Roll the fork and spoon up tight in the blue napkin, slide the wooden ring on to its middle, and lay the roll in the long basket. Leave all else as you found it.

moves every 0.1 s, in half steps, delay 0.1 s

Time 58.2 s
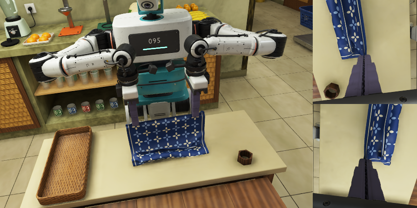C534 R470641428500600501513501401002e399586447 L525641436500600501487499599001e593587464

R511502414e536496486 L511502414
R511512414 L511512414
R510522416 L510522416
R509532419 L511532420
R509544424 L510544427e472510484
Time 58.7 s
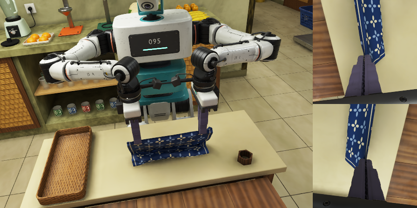C534 R473644405500600501513501401002e410587443 L528644412500600501487499599001e586589459

R509556430 L508554432
R509566441 L506564442498500499500
R506574453 L504574452
R503576467e522528498 L504576465
R503572477 L502574479
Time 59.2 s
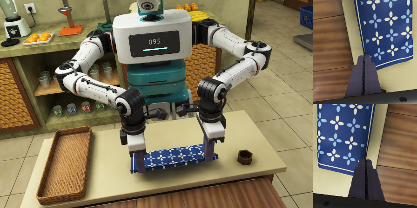C534 R475662390500600501513501401002e420595441 L531662398500600501486499599001e578595455

R503558488 L500558489
R502542496500500500520 L500540496500500500520
R500520500 L501518498
L500506500
hold
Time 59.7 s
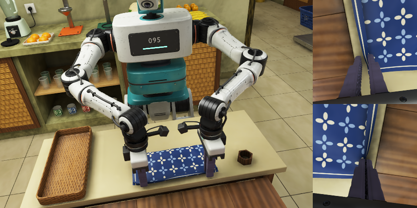C534 R475672389500600500513500401002e422600442 L531671396500600500487500599021e577600455

hold
hold
hold
hold
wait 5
R502498486 L501498487
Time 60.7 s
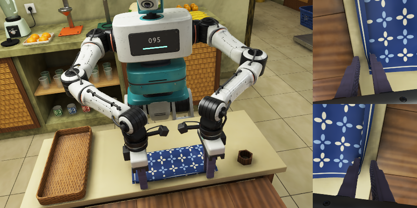C534 R475671389500600500513500401022e422600442 L531671396500600500486500599021e577600455

R501492477500500500534 L503492477500500500534
R496464494 L504464495
R488438523 L505438526
R480438555 L505438556
R474458576e422476512 L504458579
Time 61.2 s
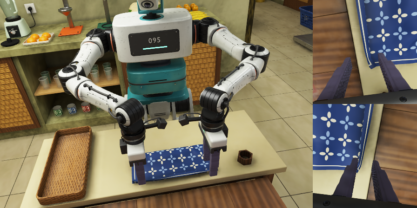C534 R473661392500600500513500401051e417595442 L532661400500600500487500599055e581595456

R472476586e419486519 L505474588e563490532
R473486588e429496521 L504486592e554490531
R476500581 L503500583
R480514565 L503512568
R489514539 L501512539502500501500
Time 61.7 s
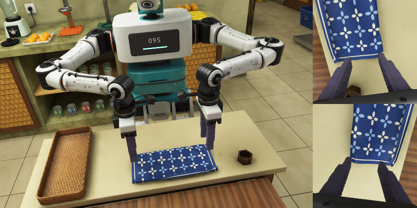C534 R466658413500600499513499401056e399594447 L532658422500600499487501599055e595595464

L499506513
hold
hold
hold
L499500502
R500504500 L499506502
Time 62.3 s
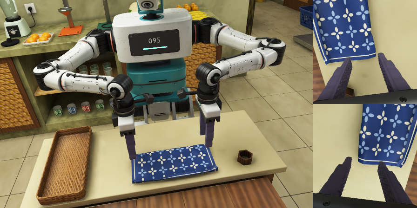C534 R466659415500600500513500401056e398595447 L532659424500600500486500599055e595595465

R502530496 L499530502
R501556492 L501556503
R500556494 L499556502
R501540498 L499540502
R500526500 L499526502
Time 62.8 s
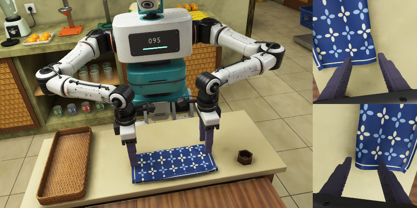C534 R466669414500600501513501401056e399600447 L532669425500600500487500599055e595600465

R500518500 L500518500
R501510498
L500502500
hold
R500500500500500500460 L500500500500500500460
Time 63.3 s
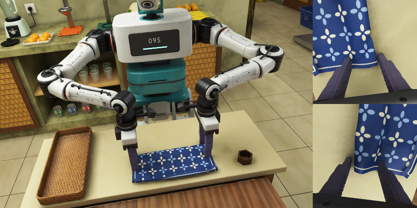C534 R466672414500600500513500401056e399601448 L532672425500600500487500599055e595602466

R500500500500500500460 L500500500500500500460
R500500500500500500460 L500500500500500500460
hold
L500500500500500500490
R500500500500500500490 L500500500500500500491
R500500500500500500492 L500500500500500500492
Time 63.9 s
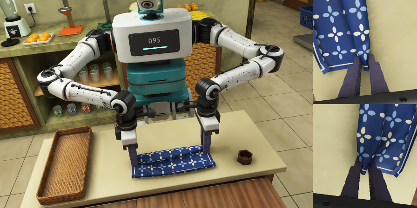C534 R466672414500600500513500401027e399601447 L532672425500600500487500599019e595602466

R500500500500500500490 L500500500500500500491
R500500500500500500490 L500500500500500500490
R500500500500500500491 L500500500500500500495
R500500500500500500495
R500500500500500500483
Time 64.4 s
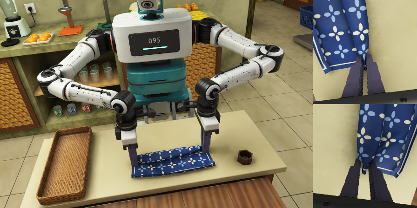C534 R466672414500600500513500401017e399601447 L532672425500600500487500599002e595602466

hold
hold
hold
hold
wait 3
R498480510 L499480508
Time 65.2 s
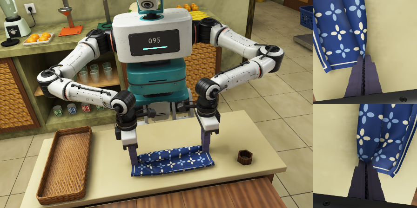C534 R466672414500600500513500401002e399601448 L532672425500600500487500599002e595602466

R495460522 L499460519
R493450543e477474508 L496450542e516476509
R492452563e471472512 L493452560e516474509
R491456576 L491458570e517478511
R490462578 L491462574
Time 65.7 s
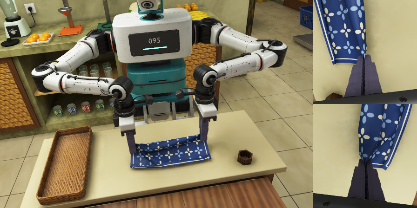C534 R464662425500600499513499401002e392595450 L531662435500600499487501599002e599596468

R490462578 L491462576
R491460574 L493460571
R493454553 L494452547
R497454524 L496454520
R501486492 L500488489
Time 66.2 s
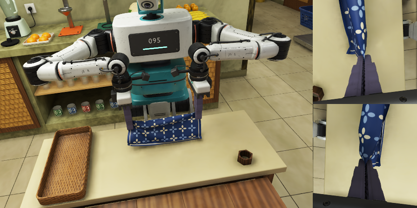C534 R462651442500600499513499401002e388591453 L529651451500600499486501599002e601592470

R505524465 L504524465
R506542453 L505542455
R505546455 L506546453
R505548455 L507548455
R505548455 L505548455
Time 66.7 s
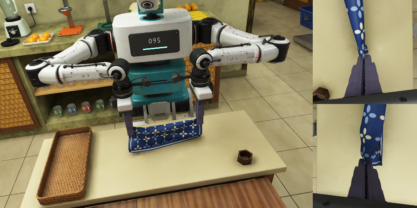C534 R463657433500600501513501401002e391595451 L530657442500600501487499599002e600596468

R506546453 L506546453
R507542451 L506544453e491514494
R505538450 L507538451e487506490
R504532452 L506532453e485508490
R504522463 L503520460
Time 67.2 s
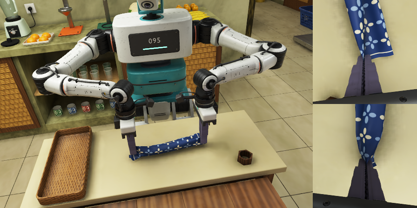C534 R465668421500600501513501401002e395600449 L532668430500600501486499599002e597599466

R505512472 L503512471
R502504484 L502504484
hold
hold
hold
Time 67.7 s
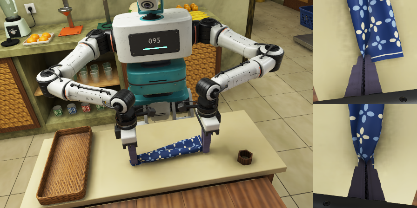C534 R466672414500600500513500401002e398601448 L532672424500600500487500599002e595601465

hold
R500500500500500500520 L500500500500500500520
hold
hold
hold
hold
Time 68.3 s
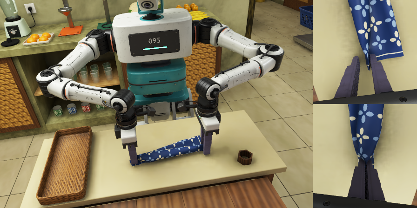C534 R466672414500600500513500401022e398601448 L532672424500600500487500599022e595601465

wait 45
L500498500
R500488500 L500488500
R499478502500500500540 L499478502500500500540
R498480510500500500540 L497480512500498500540
R498490521500500500540 L495490522500500500540
